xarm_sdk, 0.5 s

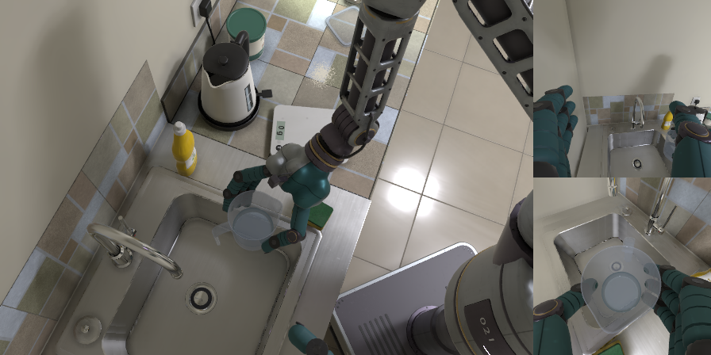R 543 -448 1049, 70 13 -71, 20 -98 1, 103, tips 0 -69 232, 37 57 235, 0 63 235, -37 58 235. L 687 -75 1451, 59 -80 -7, -80 -60 2, 202, tips 0 120 232, 37 -117 234, 0 -117 234, -37 -117 234. Camera 682 -131 2204, -17 -33 -93, -92 39 3
right.set_servo_cartesian([542.5, -448.4, 1048.6, 178.8, -45.1, 12.6])
right.set_gripper_position(434)
right.move_thumb(0.0, -68.6, 231.9)
right.move_index(36.8, 57.3, 234.6)
right.move_middle(0.0, 62.8, 234.6)
right.move_ring(-36.8, 57.9, 234.7)
left.set_servo_cartesian([687.1, -74.8, 1450.8, 160.9, -85.7, -34.4])
left.set_gripper_position(850)
left.move_thumb(0.0, 119.6, 231.8)
left.move_index(36.8, -116.9, 234.5)
left.move_middle(0.0, -116.9, 234.5)
left.move_ring(-36.8, -116.9, 234.5)

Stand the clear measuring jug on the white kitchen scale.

right.set_servo_cartesian([437.1, -512.0, 1072.9, 179.6, -45.2, 7.4])
right.set_gripper_position(372)
right.move_thumb(0.0, -46.5, 229.8)
right.move_index(36.9, 46.4, 233.5)
right.move_middle(0.0, 47.9, 233.3)
right.move_ring(-36.9, 46.0, 233.3)
left.set_servo_cartesian([687.1, -74.5, 1450.9, 161.1, -85.7, -34.4])
